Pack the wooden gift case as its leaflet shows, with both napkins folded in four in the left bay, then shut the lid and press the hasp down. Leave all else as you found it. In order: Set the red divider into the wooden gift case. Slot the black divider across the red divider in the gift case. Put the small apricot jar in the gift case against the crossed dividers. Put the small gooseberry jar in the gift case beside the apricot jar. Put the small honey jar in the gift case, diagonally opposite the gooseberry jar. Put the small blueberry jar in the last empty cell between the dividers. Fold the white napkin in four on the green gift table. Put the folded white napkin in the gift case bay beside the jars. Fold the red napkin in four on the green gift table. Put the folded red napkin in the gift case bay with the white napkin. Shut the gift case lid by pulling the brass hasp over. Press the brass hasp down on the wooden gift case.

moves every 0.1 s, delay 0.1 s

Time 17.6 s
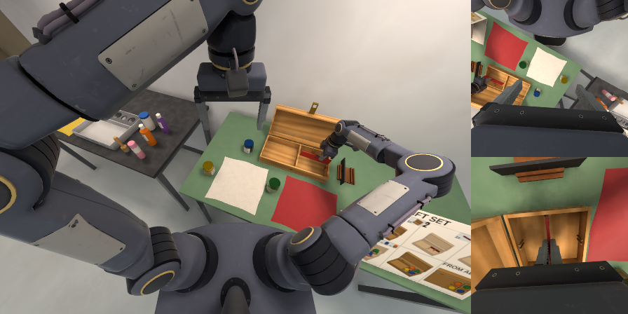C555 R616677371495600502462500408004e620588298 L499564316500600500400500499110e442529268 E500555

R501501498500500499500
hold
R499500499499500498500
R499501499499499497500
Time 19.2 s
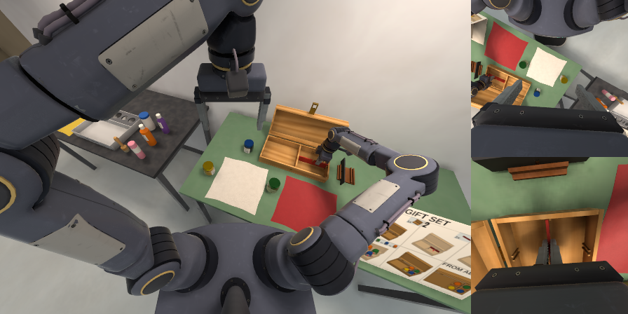C555 R616688371501600499462500407004e619594301 L499564316500600500400500499110e442529268 E500555

hold
R499499499
hold
hold
R499499499500500500513
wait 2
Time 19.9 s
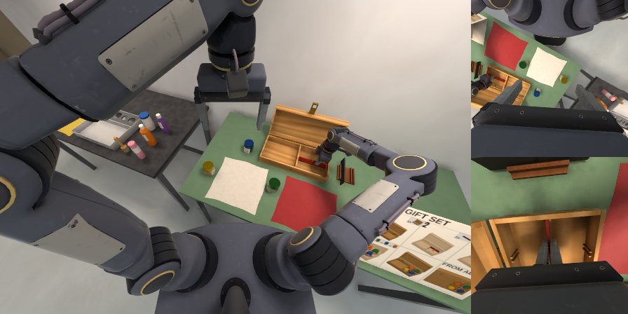C555 R616689371500600500463500407005e619594301 L499564316500600500400500499110e442529268 E500555

hold
hold
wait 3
R501485498
R505473496500502500504
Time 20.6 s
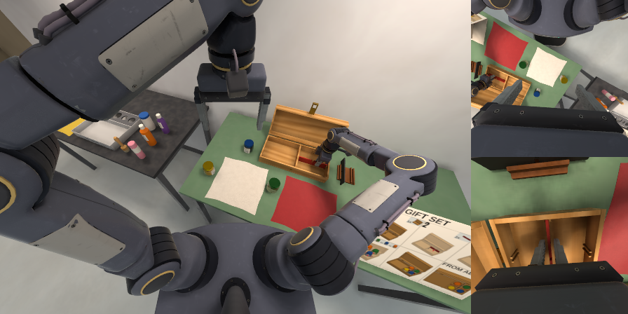C555 R616688371500600499463500407017e619593301 L499564316500600500400500499110e442529268 E500555

R513473493500511500500
R520483489500521500505
R523491487500526500500
R522494486500528500500e506497488
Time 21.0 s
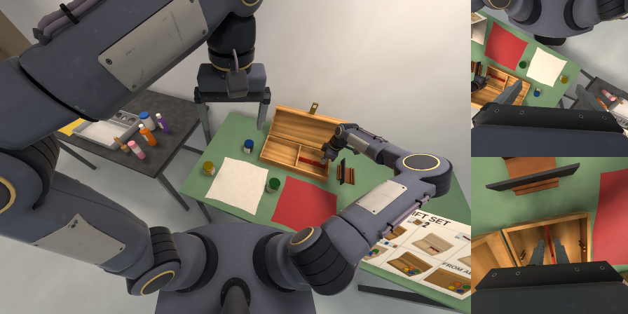C555 R623679368500600499445500416022e620587297 L499564316500600500400500499110e442529268 E500555

R519497487500528500500e505498490
R515498489500528500500e502496493
R512498491500529500500e500495496
R511498491500528500500e500495496
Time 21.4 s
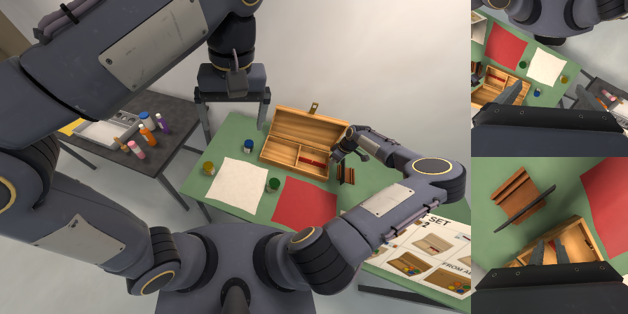C555 R630678363500600499416500445022e621585293 L499564316500600500400500499110e442529268 E500555

R512498490500528499500e501496495
R513498490500528499500
R513499490500528500500
R514498490500528500500
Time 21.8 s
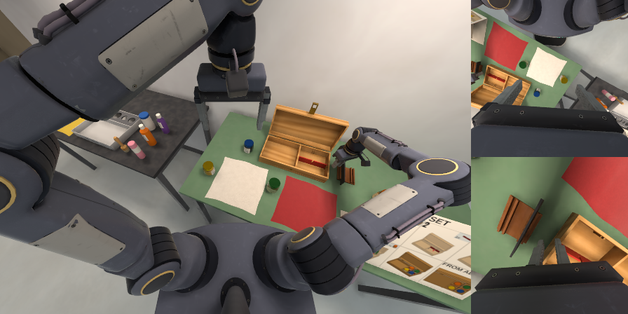C555 R636678360500600499402500483022e622583291 L499564316500600500400500499110e442529268 E500555

R515498489500528500500
R517497488500526500500
R517497488500522500500
R515497489500517500500
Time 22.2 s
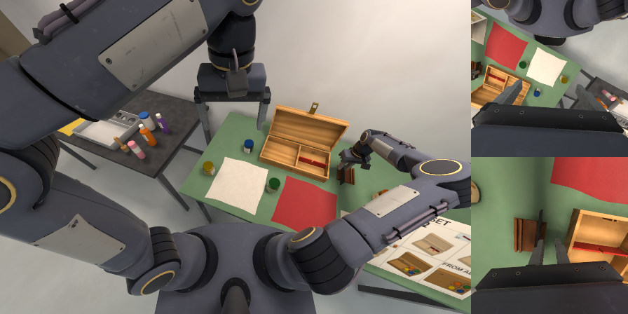C555 R643678355500600499402500521022e622582289 L499564316500600500400500499110e442529268 E500555

R511498492500512500500
R506498495500507500500
R502499497500504500500
hold
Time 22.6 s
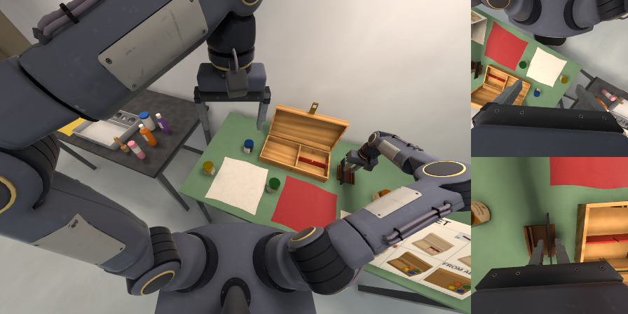C555 R647677353499600499407500537022e622582288 L499564316500600500400500499110e442529268 E500555

hold
hold
hold
R500502509501500499500
R502505518e500516513
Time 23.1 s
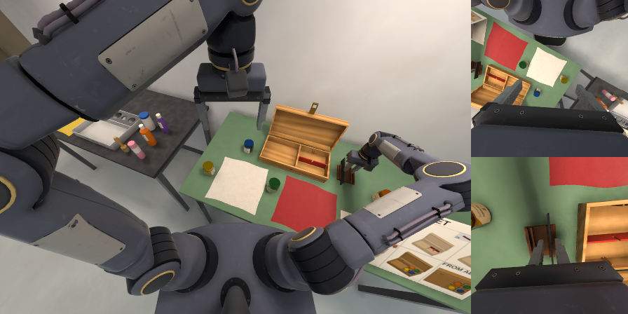C555 R647677353499600499407500538022e622583289 L499564316500600500400500499110e442529268 E500555

R502510519e500520515
R501513513e499517512
R500515506e500515509
R500516501e501513505
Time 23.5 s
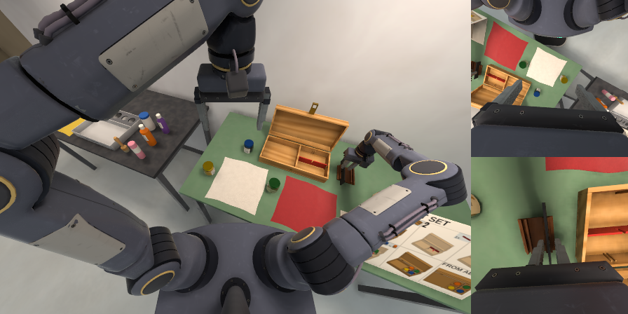C555 R648682360500600500407500538022e622590294 L499564316500600500400500499110e442529268 E500555

R499514499e501509501
R499511499
R499506499
hold
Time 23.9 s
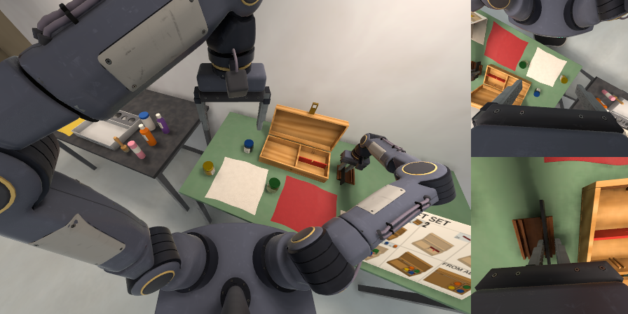C555 R648688360500600500407500538022e623593295 L499564316500600500400500499110e442529268 E500555

hold
R499499499500500499478
hold
R499499500
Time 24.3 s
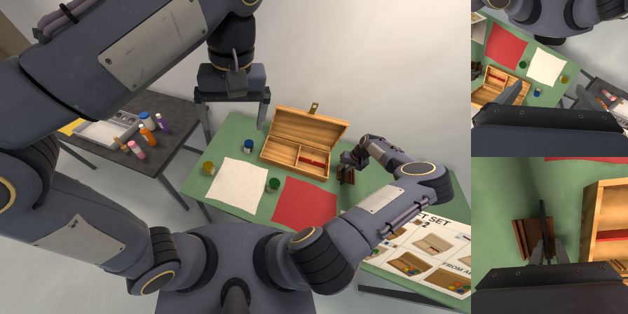C555 R648689360501600500407501538022e623593295 L499564316500600500400500499110e442529268 E500555

hold
hold
hold
hold
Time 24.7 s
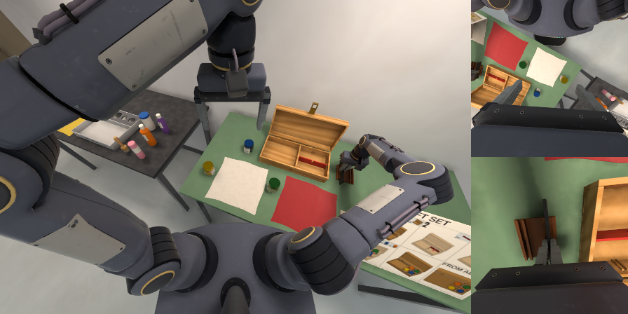C555 R648689360501600500407501538004e622593295 L499564316500600500400500499110e442529268 E500555

hold
R499488499
R498478498
R495472495
R489472490
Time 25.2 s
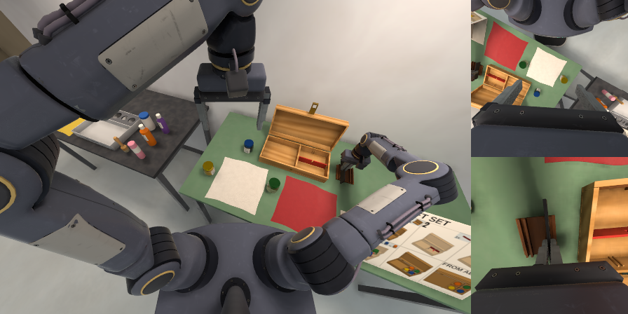C555 R648683360501600500407501538004e622588294 L499564316500600500400500499110e442529268 E500555

R478467482
R467465475500500501500
R458464475e489457474
R453468482e486464481
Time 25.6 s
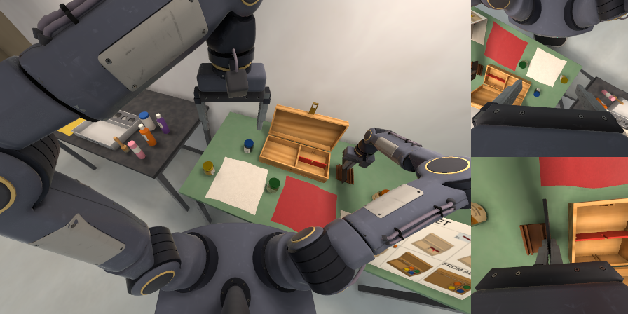C555 R638670352501600501407501538004e619571285 L499564316500600500400500499110e442529268 E500555

R450480501e486478499
R449494521e488495518
R455507534e492510531
R463514537e493518535
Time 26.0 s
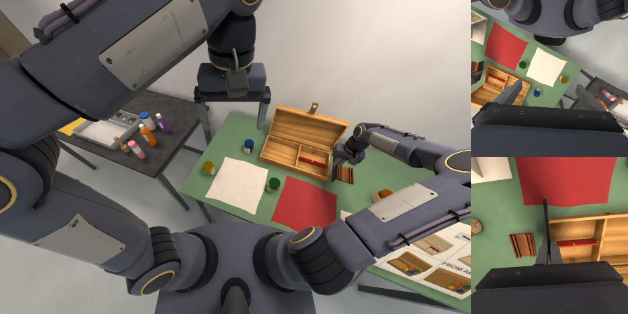C555 R618664355500600500407500537004e614567289 L500564316500600500400500499110e442529268 E500555

R473518531e494520531
R483518521e496518523
R491517512e499515515
R496514505
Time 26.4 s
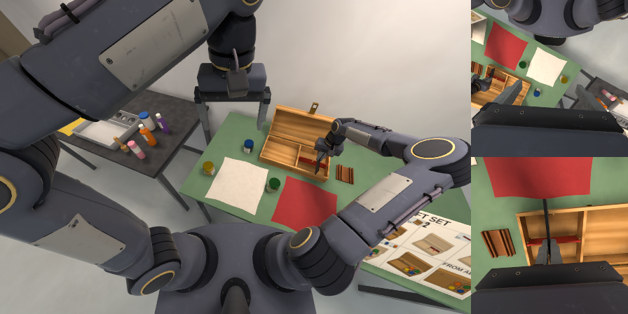C555 R608672367500600500407500538004e612574300 L499564316500600500400500499110e442529268 E500555

R499508501
hold
hold
hold
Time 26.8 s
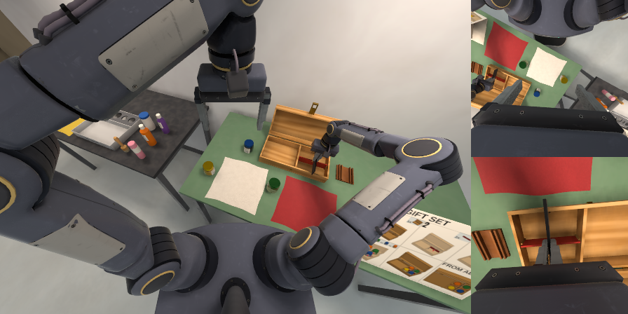C555 R608675368500600500407500538004e612576301 L499564316500600500400500499110e442529268 E500555

hold
R503499508
R507499516501501499500
R506500515
R503500509502500499500
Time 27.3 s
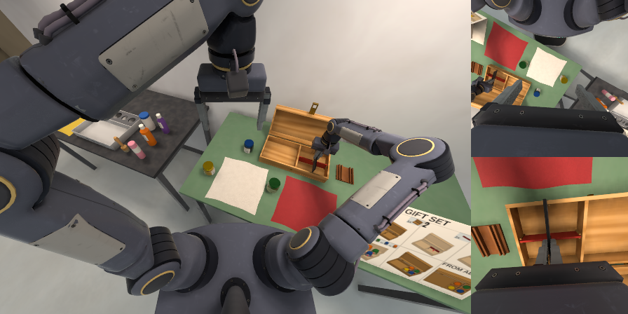C555 R610675373501600501408500538004e611579303 L500564316500600500400500499110e442529268 E500555

R501501504
R500502501
R499503499502500499500
R499503498503500499500
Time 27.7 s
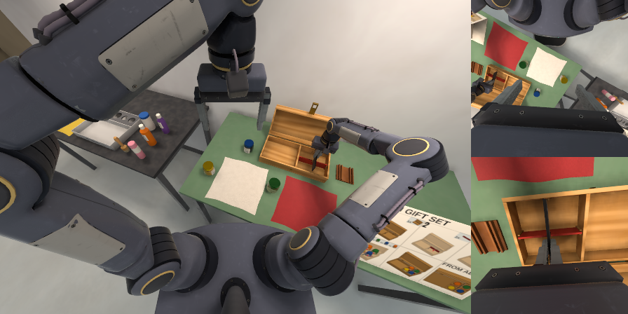C555 R611677374502600503407500538004e611579304 L499564316500600500400500499110e442529268 E500555

R499502497
R499501497
hold
R499501498499500500500
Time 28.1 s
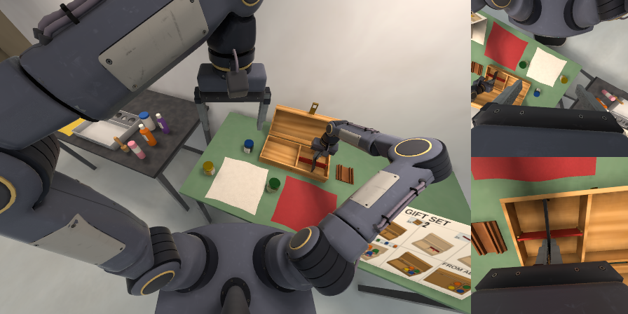C555 R610678373502600504408500538004e612579303 L499564316500600500400500499110e442529268 E500555

R499501499498500501500
R498502499497500501500
R499502500
R499503500498500501500
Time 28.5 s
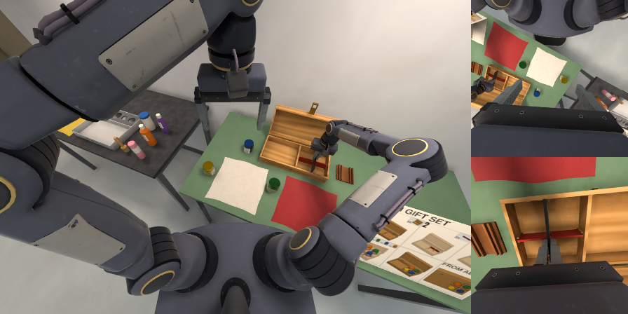C555 R610679373501600501408500538004e611581305 L500564316500600500400500499110e442529268 E500555

R500504500
R500506500
R499508499
R499509499
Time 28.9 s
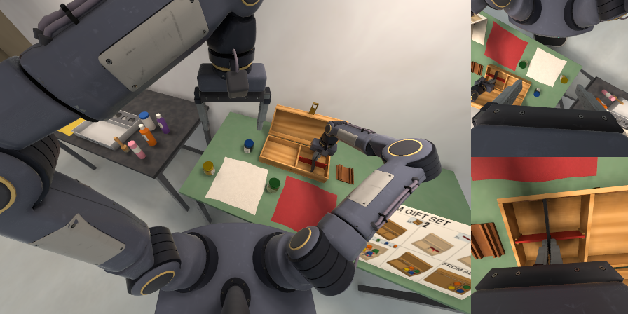C555 R611682373500600500408500538004e612583306 L500564316500600500400500499110e442529268 E500555

R499510499
R499511500
R499510500
R499513499
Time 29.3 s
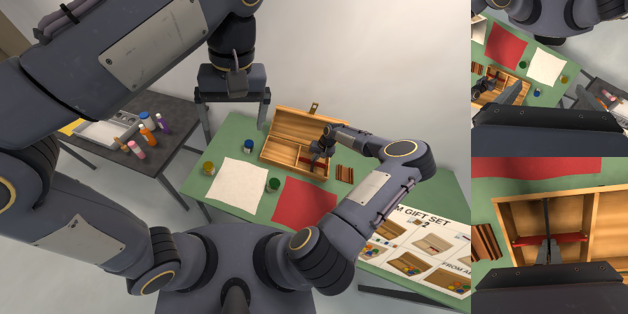C555 R611684374500600500408500538004e612585307 L500564316500600500400500499110e442529268 E500555

R499515499
R499516499
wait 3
R499511499
R499506499e502504499
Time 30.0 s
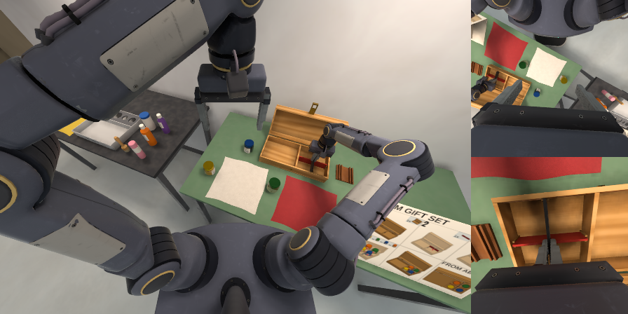C555 R611684375500600500408500538004e612585308 L500564316500600500400500499110e443529269 E500555

R499505499e502504500
Re502504500
R499504499
hold
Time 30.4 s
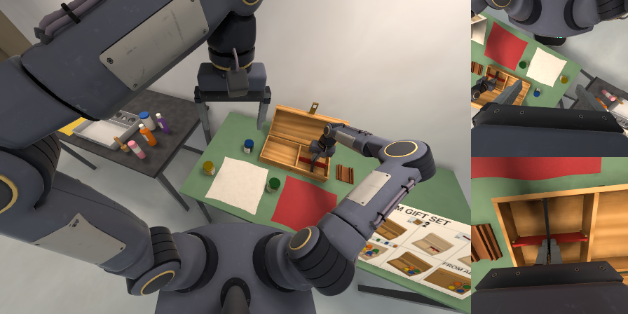C555 R611684374500600500408500538004e612585307 L500564316500600500400500499110e442529269 E500555

hold
R499503499
R499502499500500500513
hold
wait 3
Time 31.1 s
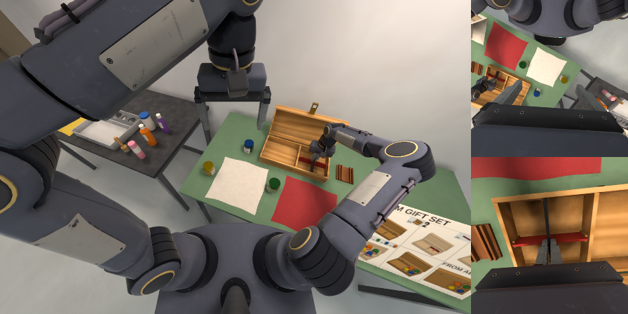C555 R611684374500600500408500538017e612585307 L500564316500600500400500499110e442529268 E500555

hold
R497502498
R495502494
R492502488
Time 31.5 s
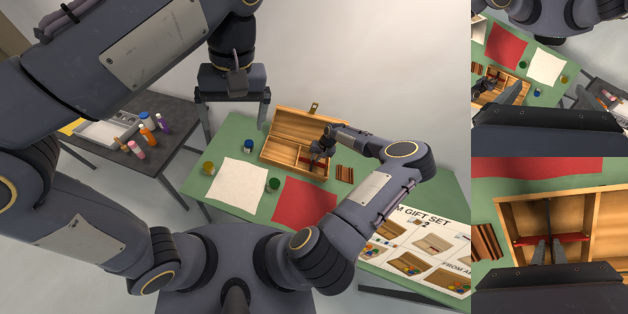C555 R611684373500600500408500538017e612585306 L500564316500600500400500499110e442529268 E500555

R491502484
R492502483
R495502489
R498499496
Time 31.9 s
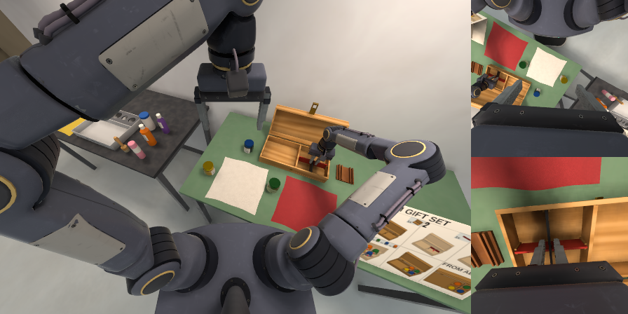C555 R608685368500600500408500538017e613582303 L500564316500600500400500499110e442529268 E500555

hold
R499498499
hold
hold
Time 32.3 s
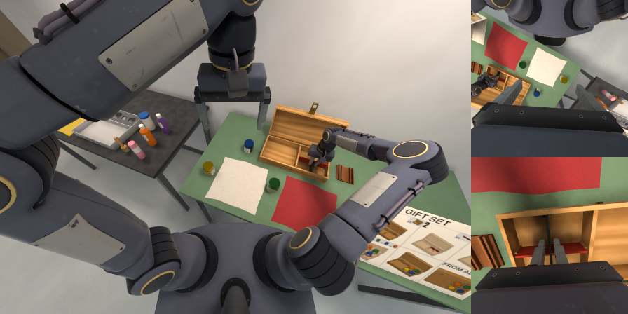C555 R608685367500600500408500538017e613581303 L500564316500600500400500499110e442529268 E500555

hold
hold
hold
hold
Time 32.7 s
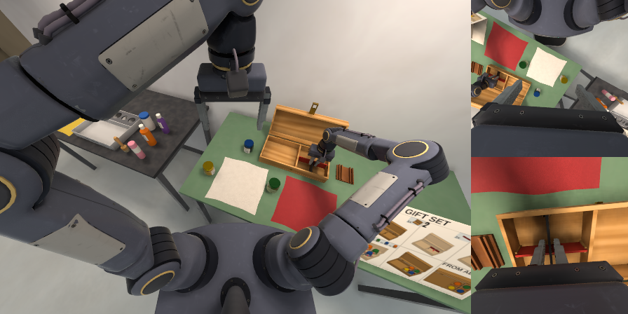C555 R608685368500600500408500538017e613581303 L499564316500600500400500499110e442529268 E500555

hold
hold
R506488495500498500508
R515478489500496500534
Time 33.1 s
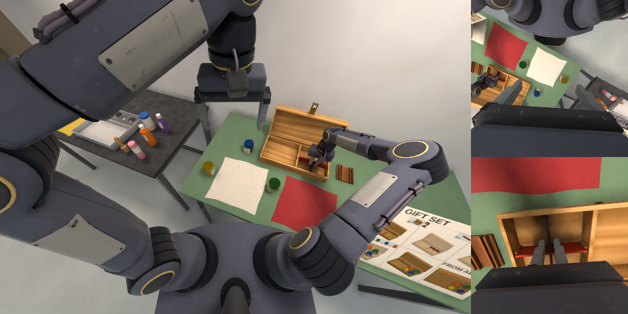C555 R608685367500600500407500538017e613581302 L500564316500600500400500499110e442529268 E500555

R530478479500491500500
R541487472500487500540
R548492468500485500540e518498468
R549493467500485500540e517500468
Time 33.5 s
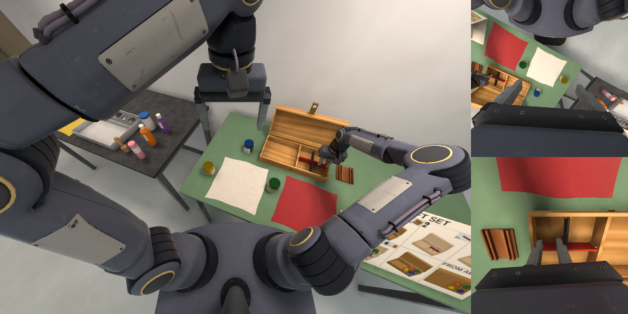C555 R622677359500600500403500524042e619576291 L500564316500600500400500499110e442529268 E500555

R549493467500485499529e515501469
R548493468500485499500
R548492468500485500500
R549492467500486500500
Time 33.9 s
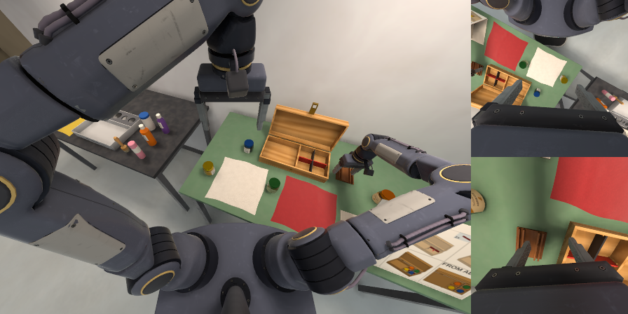C555 R643675346500600500400500502078e624577279 L499564316500600500400500499110e442529268 E500555

R549493467500486500500
R548493467500486500500
R548493467500485500500
R547493468501484499500e510515482
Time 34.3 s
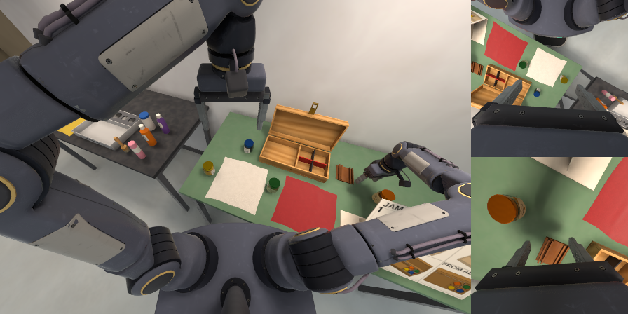C555 R663672332500600500402500482078e628580271 L499564316500600500400500499110e442529268 E500555

R541493473501485499500
R532494478500489500500
R521496485499492500500
R512498491
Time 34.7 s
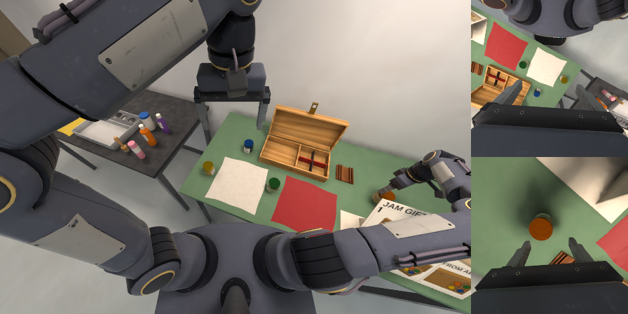C555 R680670322499600500407500464078e630585267 L499564316500600500400500499110e441529268 E500555

R505498496500498499500
hold
hold
R499499499
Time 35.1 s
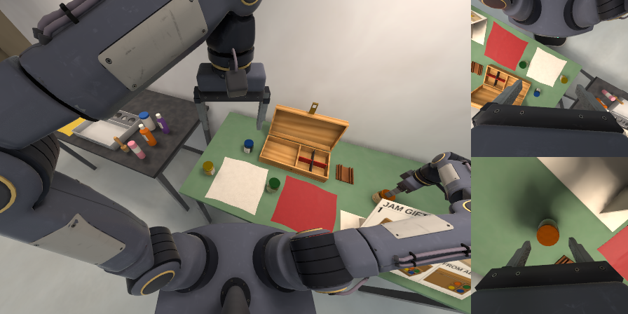C555 R682670321500600500408500461078e631586267 L499564316500600500400500499110e442529268 E500555

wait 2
R501510499
R502521499
R502526499
R500523499
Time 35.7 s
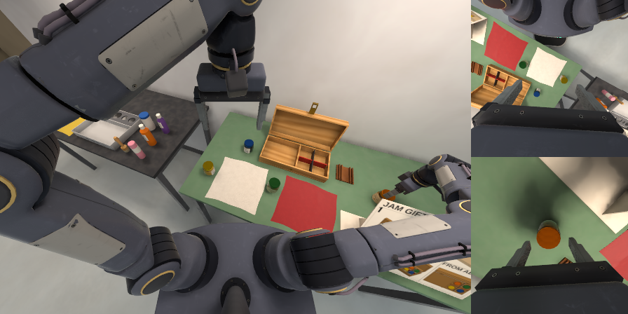C555 R683675321500600500408500461078e632590268 L499564316500600500400500499110e442529268 E500555

R499519499
R499513500
R499507500
hold
